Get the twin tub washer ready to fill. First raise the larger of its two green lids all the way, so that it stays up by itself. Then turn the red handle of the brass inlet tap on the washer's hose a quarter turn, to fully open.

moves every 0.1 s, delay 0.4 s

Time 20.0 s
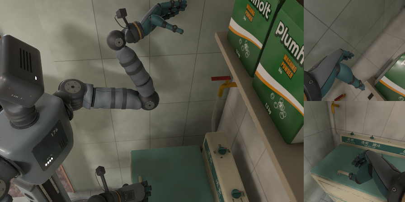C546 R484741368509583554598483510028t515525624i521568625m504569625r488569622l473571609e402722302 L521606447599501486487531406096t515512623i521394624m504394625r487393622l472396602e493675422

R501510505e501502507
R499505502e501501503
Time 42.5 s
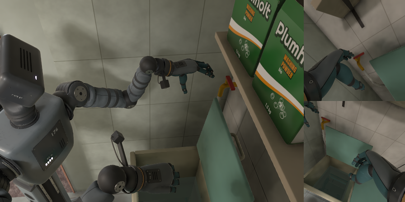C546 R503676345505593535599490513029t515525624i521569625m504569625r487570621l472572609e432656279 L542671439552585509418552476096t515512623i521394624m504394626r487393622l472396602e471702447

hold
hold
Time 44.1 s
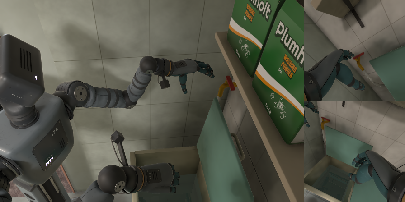C546 R503676345505593535599490513029t515525624i521569625m504569625r487570621l472572609e432656279 L542671439552585509418552476096t515512623i521394624m504394626r487393622l472396602e471702447

hold
hold
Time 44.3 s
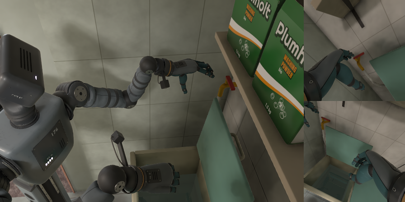C546 R503676345505593535599490513029t515525624i521569625m504569625r487570621l472572609e432656279 L542671439552585509418552476096t515512623i521394624m504394626r487393622l472396602e471702447

hold
hold
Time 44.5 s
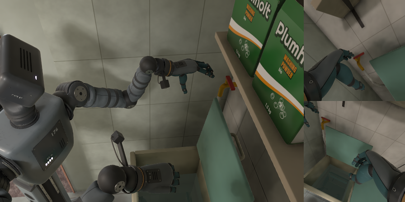C546 R503676345505593535599490513029t515525624i521569625m504569625r487570621l472572609e432656279 L542671439552585509418552476096t515512623i521394624m504394626r487393622l472396602e471702447

hold
hold
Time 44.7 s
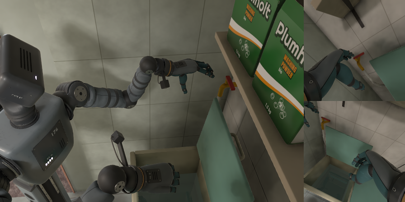C546 R503676345505593535599490513029t515525624i521569625m504569625r487570621l472572609e432656279 L542671439552585509418552476096t515512623i521394624m504394626r487393622l472396602e471702447

hold
hold
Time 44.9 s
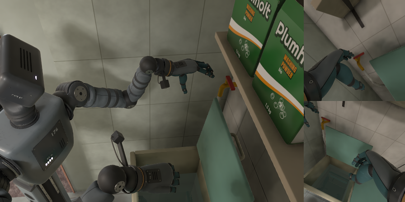C546 R503676345505593535599490513029t515525624i521569625m504569625r487570621l472572609e432656279 L542671439552585509418552476096t515512623i521394624m504394626r487393622l472396602e471702447

done
